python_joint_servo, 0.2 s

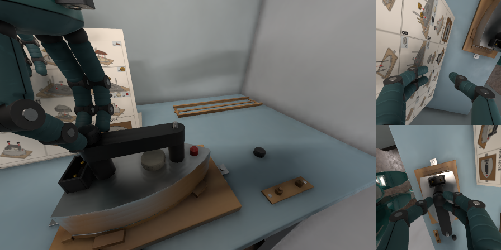R joints 113 24 -84 103 -79 78 -79, 327 86 149, -1 0 -100, 100 -1 -1, 17, tips 0 -18 145, 12 16 146, -12 15 146. L joints 106 71 -88 101 -75 83 -109, 476 242 192, 0 0 -100, -93 -36 -1, 40, tips 0 30 146, 12 -27 146, -12 -28 147. Torso joints 472. Base. Head -8 32. Camera 196 -12 225, 84 -12 -53, -14 -99 0
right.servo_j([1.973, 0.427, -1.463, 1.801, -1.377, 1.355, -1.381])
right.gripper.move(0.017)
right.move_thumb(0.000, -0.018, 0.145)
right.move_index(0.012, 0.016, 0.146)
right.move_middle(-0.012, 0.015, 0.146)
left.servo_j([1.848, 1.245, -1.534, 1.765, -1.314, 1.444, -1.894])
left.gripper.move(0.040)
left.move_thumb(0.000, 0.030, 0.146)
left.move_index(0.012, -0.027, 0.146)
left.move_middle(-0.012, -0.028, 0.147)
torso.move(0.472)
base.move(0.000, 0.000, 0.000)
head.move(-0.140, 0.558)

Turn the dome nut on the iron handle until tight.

right.servo_j([1.995, 0.426, -1.491, 1.790, -1.351, 1.327, -0.921])
right.gripper.move(0.002)
right.move_thumb(0.000, -0.010, 0.142)
right.move_index(0.012, 0.011, 0.144)
right.move_middle(-0.012, 0.010, 0.144)
left.servo_j([1.844, 1.242, -1.535, 1.762, -1.314, 1.442, -1.896])
left.gripper.move(0.041)
left.move_thumb(0.000, 0.030, 0.145)
left.move_index(0.012, -0.028, 0.146)
head.move(-0.141, 0.556)
